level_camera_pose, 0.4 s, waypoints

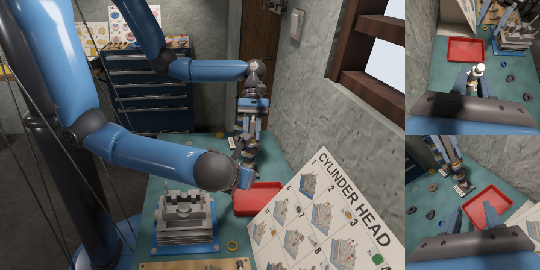R 99 460 513, 38 64 66, 87 0 -49, 50. L 147 440 669, -9 74 -66, -99 0 13, 26. Base. Camera 589, -1 54 84, 100 2 0
R525615378538564566587500451050 L537610417491574434401500513026 B500500500

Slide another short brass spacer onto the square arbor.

L537610417491575434401500513043
